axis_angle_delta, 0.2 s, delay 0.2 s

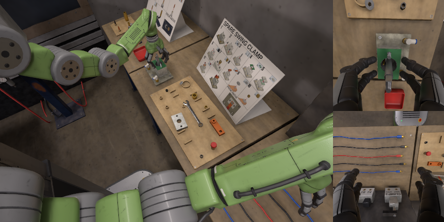R 561 -319 270, 0 0 -100, 0 100 0, 126, tips 18 -74 147, 18 74 147, -18 74 147, -18 -74 147. L 548 471 83, 2 -1 -100, -100 1 -2, 55, tips 18 36 147, 18 -35 147, -18 -35 147, -18 35 147. Base. Camera 300 -316 817, 15 53 -83, 88 -46 -14

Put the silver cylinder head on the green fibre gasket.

right position: 0.0 0.0 0.0
left position: 0.0 0.0 0.7; gripper: 5.5; thumb: 0.0 -0.2 0.0; index: 0.0 0.1 0.0; middle: 0.0 0.1 0.0; ring: 0.0 -0.1 0.0
base: 0.0 0.0 0.0
